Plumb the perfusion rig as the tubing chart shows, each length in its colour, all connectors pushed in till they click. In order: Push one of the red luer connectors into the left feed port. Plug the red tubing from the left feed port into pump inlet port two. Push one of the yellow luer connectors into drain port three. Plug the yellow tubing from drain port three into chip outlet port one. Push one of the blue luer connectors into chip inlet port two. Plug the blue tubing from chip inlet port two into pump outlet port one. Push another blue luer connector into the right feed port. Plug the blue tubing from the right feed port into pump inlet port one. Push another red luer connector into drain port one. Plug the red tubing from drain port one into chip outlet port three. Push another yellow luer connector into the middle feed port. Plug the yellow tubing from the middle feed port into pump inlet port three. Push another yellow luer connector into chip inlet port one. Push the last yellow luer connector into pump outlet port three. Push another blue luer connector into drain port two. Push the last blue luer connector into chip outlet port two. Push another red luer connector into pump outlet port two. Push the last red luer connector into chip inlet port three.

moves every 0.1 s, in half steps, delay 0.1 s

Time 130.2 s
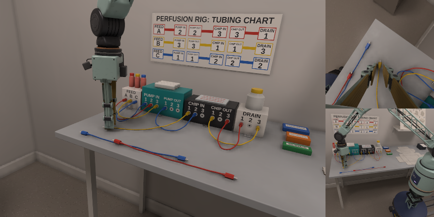C519 R456583433500600500501500600027e510413372

hold
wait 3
R500504500500500500490
R500504500500500500490
R500504500500500500490
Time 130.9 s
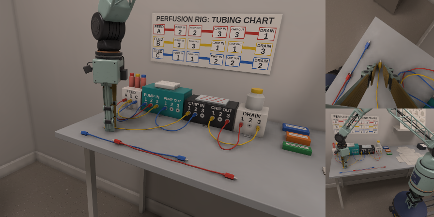C519 R456584433500600500501500600026e509414372

R500504500500500500490
R500502500500500500484
hold
hold
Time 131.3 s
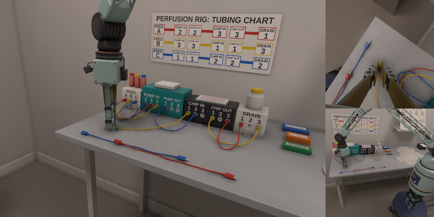C519 R456585433500600500501500600013e509414372

hold
hold
hold
R507492503
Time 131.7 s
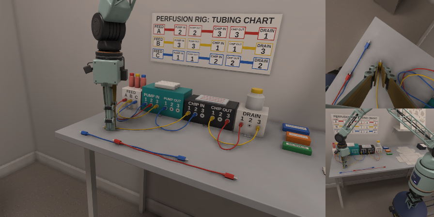C519 R456585433500600500501500600011e509414372

R519476507500504500500
R539462516500518500500
R563460524498542500500
R578468529498566500500
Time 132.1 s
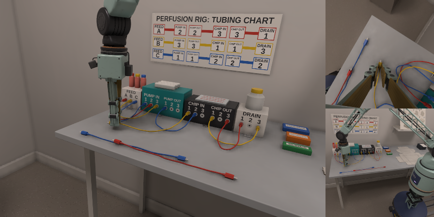C519 R460581434500600501506499600011e513410372

R585480532498584498500
R583484532500592498500
R581488533500596498500
R583486532500596498500
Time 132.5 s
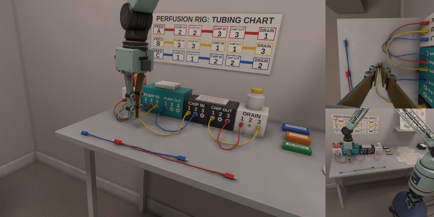C519 R478575442499600500565501576011e524404376

R583488532499596496500
R580488531499596496500
R580488531500596498500
R582488530500592498500
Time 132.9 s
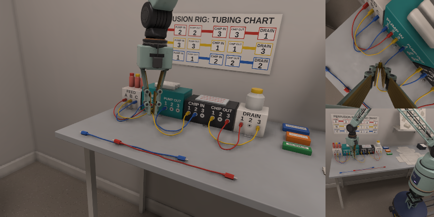C519 R495573448499600500599501516011e535401380

R582486530500586498500
R574496532500570498500
R565512534500546498500
R546526529500524498500
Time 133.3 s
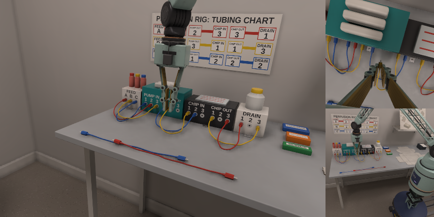C519 R510571454499600500594501465011e545398384

R524530522502510498500
R508524513
hold
hold
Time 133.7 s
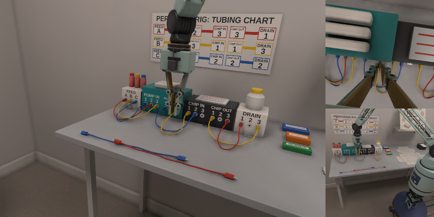C519 R516577459500600499589500455011e548403388

hold
hold
R503500506
R506500511
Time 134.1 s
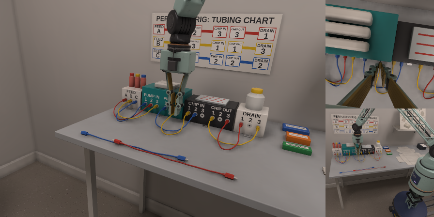C519 R516576459500600500589500455011e548402388

R506502513
R506502511
R506500511
R506500513502500500500
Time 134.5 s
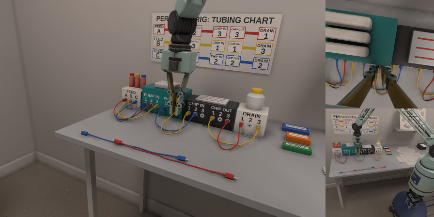C519 R517576461500600500589500455011e549404390

R506502513504500497500
R506500513
hold
hold
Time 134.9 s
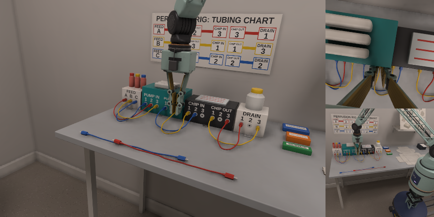C519 R518577462501600500589499455011e549404390

R504500511
hold
R506500513
R509500517
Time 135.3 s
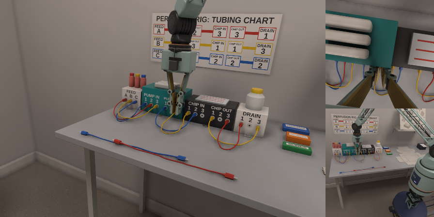C519 R518576462501600500589499455011e549404390

R510500523506502499500
R513500526
R513500528508500497500
hold
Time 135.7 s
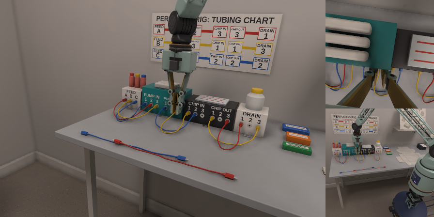C519 R518576463500600500589500455011e549404390

R510500521508500497500
R507500515506500499500
R503500508502500500500
R500498502500500500500
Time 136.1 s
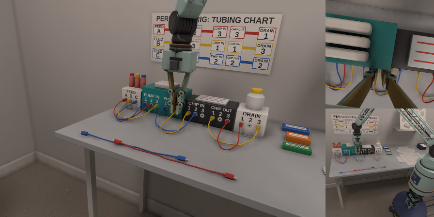C519 R518576463500600500589500455011e550405391

R500498500
R502498498
hold
R502498500
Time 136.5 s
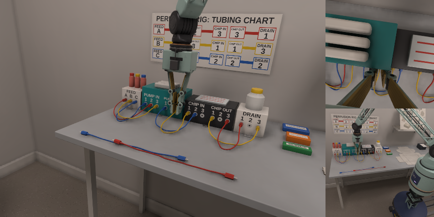C519 R518576463500600500589500455011e550404391

hold
R502498498500500500510
R500498498500500500508
hold
hold
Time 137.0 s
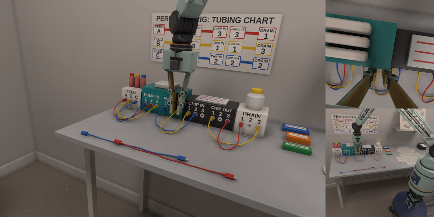C519 R519576463500600500589500455018e550404390

R500498498
R496482490
R494466477500504500500
R494466440500518500500
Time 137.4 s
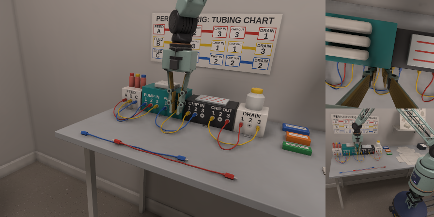C519 R518576463500600500589500455019e550403389

R498484407500536500500
R501502388500554500500
R503508386498570498500
R503510388496576499500
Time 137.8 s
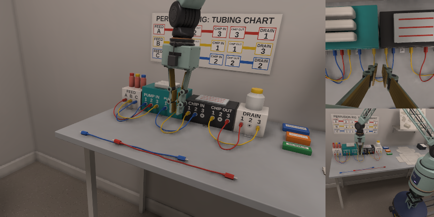C519 R517571449499600501580501440019e549393380

R503512390496576501500
R504512392496576501500
R504512392496576499500
R502510394496576499500
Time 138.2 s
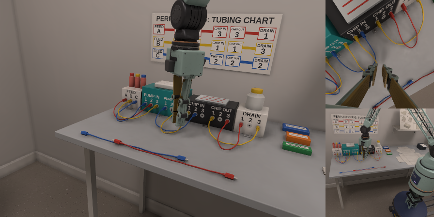C519 R518573423499600502532502405019e546385372

R504512394496572499500
R504512394496568501500
R503512400496556501500
R503510410496538499500
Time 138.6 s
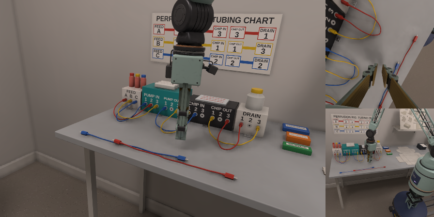C519 R519576401500600502480502402020e542381364

R502506431496520499500
R501504449
R501502471
R500502490
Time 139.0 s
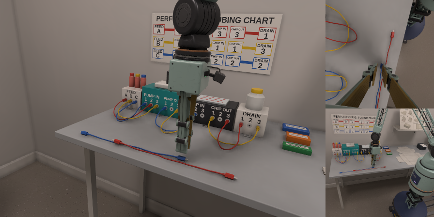C519 R520577386500600502462501408019e538379359

hold
hold
R498502500498500500504
R490510504500502500500
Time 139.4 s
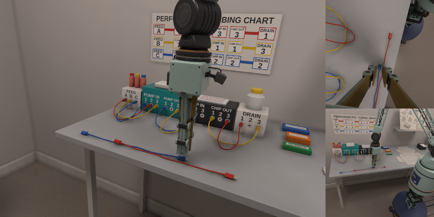C519 R520577384500600500462500407019e538379359

R483518507
R481526507500502500500
R487530506
R494528503
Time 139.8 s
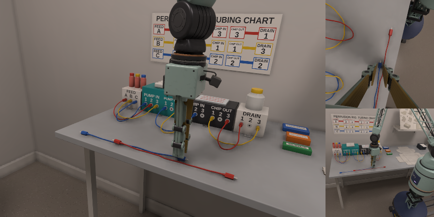C519 R517580385500600500461500408023e535382360

R498520500
hold
R500510500
hold
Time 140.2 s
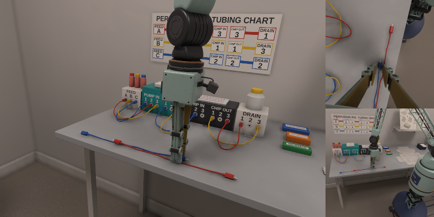C519 R516584385500600500461500408023e533385363

hold
hold
hold
hold
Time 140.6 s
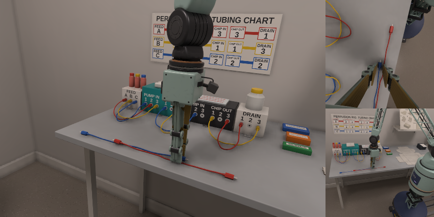C519 R516584385500600500461499408023e533385363

hold
hold
hold
hold
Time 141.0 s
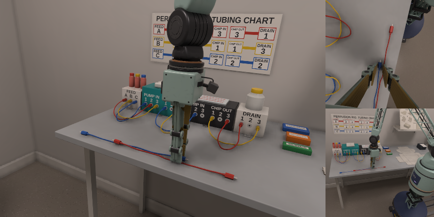C519 R516584385500600499461499408023e533385363

hold
R500508502502502500476
hold
hold
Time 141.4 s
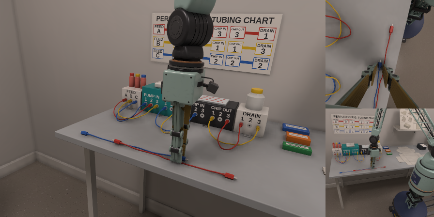C519 R516584385500600500461499408023e533385363

hold
hold
hold
hold
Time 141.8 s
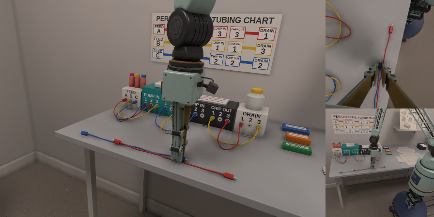C519 R516584385500600500460500408012e533385363

hold
R516490509500498500500
R532474519500494500500
R560464532500478500500
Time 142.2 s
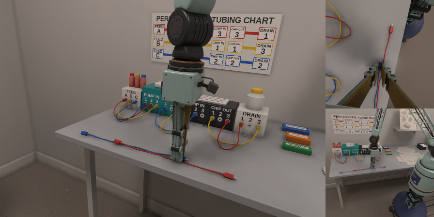C519 R516584386500600500461500408012e534384363

R580464543500462498500
R590474549500446498500
R585484546500438498500
R583488545502436498500
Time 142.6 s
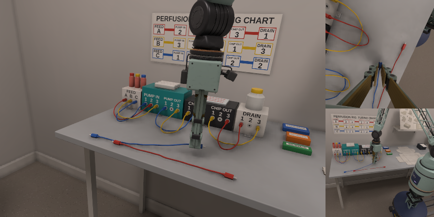C519 R529577393499600500479499402012e548379365

R583488545502434498500
R583488547502434498500
R583490547501434496500
R583490547503434495500
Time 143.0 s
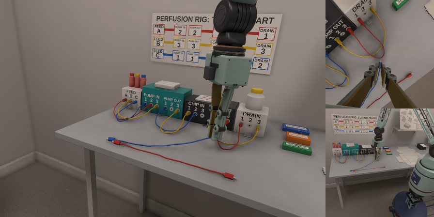C519 R548574404498600499532500405012e563377370

R583488547503434495500
R585488546502434498500
R590488549502434498500
R588494552502444498500
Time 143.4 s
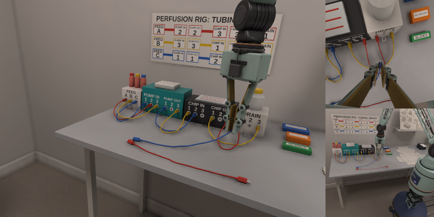C519 R565572413499600500572501430012e576376373

R577506546501464496500
R556518541501480496500
R531528529
R513524518
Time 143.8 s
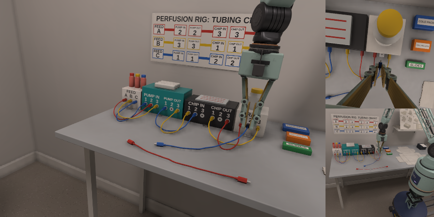C519 R580572422498600499588501453012e588379378

R503514506
hold
hold
hold
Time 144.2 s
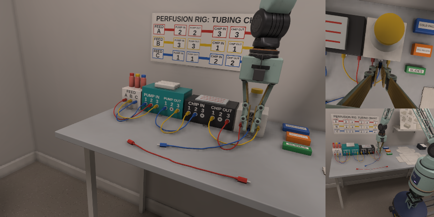C519 R583576425500600500589500455012e588382381

R501500508
R504500513
R506500513
R506500511
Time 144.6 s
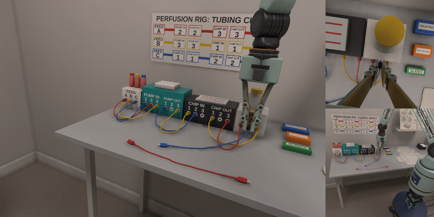C519 R583575426500600500589500455012e588382381

R506500511502500500500
R506500511
R506500511504500499500
R507500515
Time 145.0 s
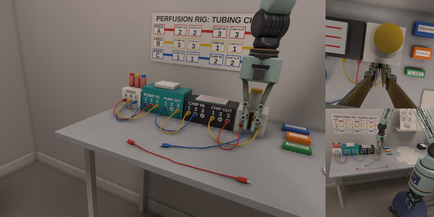C519 R584576428500600500589500455012e589382382

R506500513504500497500
hold
hold
hold
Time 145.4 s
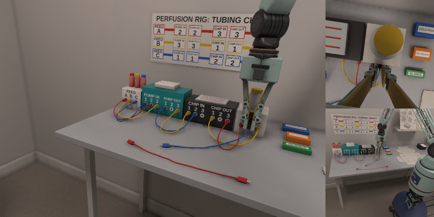C519 R584576429501600499589499455012e589383382

R507500517
R510500523506502497500
R513502526
R513502530
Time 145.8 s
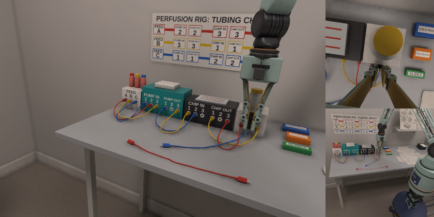C519 R584576429500600499589500455012e590383383

R513500528508500497500
R510500521
R507500515506500497500
R501498508502500502500
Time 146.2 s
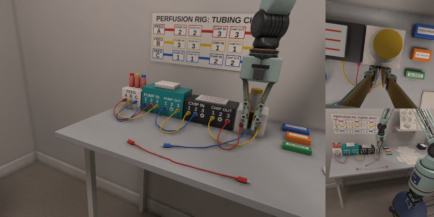C519 R585576430501600500589499455012e590383383

R500498502
R500498498502500498500
R499498496500500498500
hold
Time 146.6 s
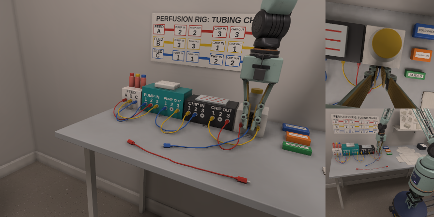C519 R585576430501600501589500455012e589383382

hold
hold
R499498496499500496510
R497498496498500502507
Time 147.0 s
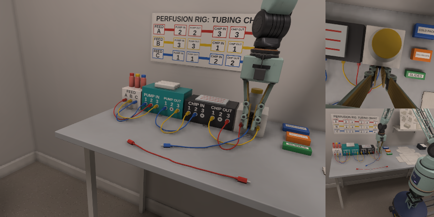C519 R585576430499600500589501455012e589383382

hold
R500498500498500502500
R500496498
R492482491
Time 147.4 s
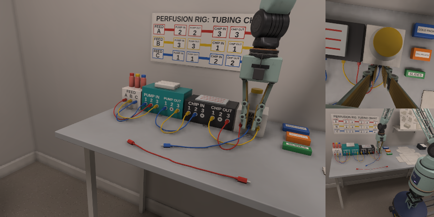C519 R585575429500600500589500454019e589383382

R479468481500496500500
R444472471500476500500
R413490464500452500500
R395506465498428500500
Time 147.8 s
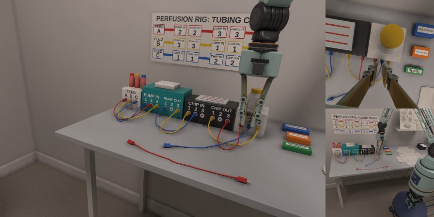C519 R580570426500600500592500460019e586378378

R395510465498410500500
R397512469498400502500
R399512469498398502500
R399512469498400502500
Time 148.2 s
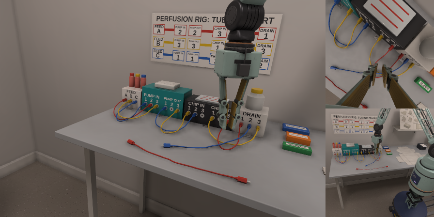C519 R558572419501600500598499519019e570379374

R399512469498400502500
R399510469499400504500
R401510468499400504500
R401512468499406504500
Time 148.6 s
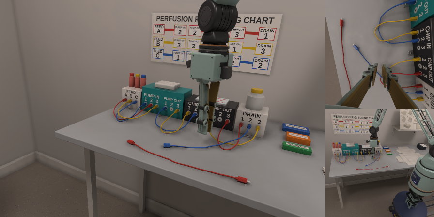C519 R537574412502600500561499579019e555381371

R403512470498416502500
R412510473498438502500
R423508475499460504500
R440506482499482504500
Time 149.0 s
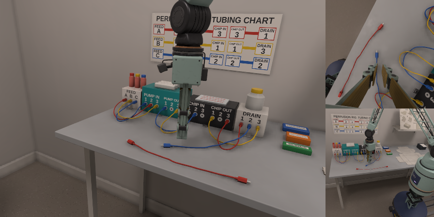C519 R518576406502600500506500600019e541383366

R459504489499494504500
R479502494
R493502497
hold
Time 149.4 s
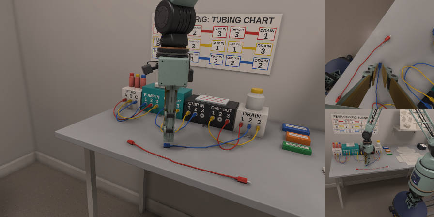C519 R508577403501600500497500600019e535385364

hold
hold
hold
R511516502500502500507
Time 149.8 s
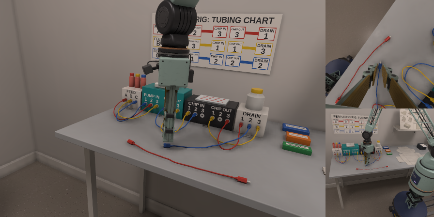C519 R508577403500600500497500600019e535385364

R519532503500504500500
R516540501500504500500
R506530501
R500516500
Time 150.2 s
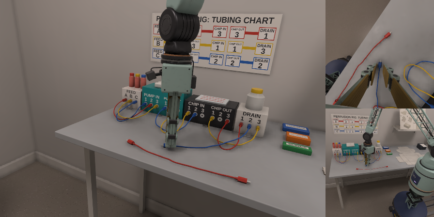C519 R511582403500600500499500600026e535388368

R500508500
hold
hold
R500504498500500500490
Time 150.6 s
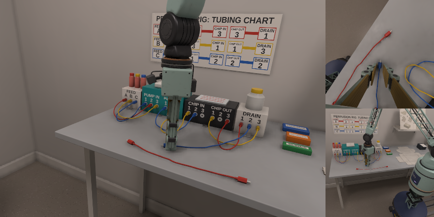C519 R511584403500600500499500600026e534389369

R500504498500500500490
R500504500500500500490
R500502500500500500491
R500502500500500500492
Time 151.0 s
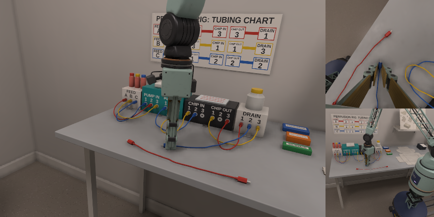C519 R511585403500600500499500600016e534389369

R500502500500500500492
R500502500500500500486
hold
hold
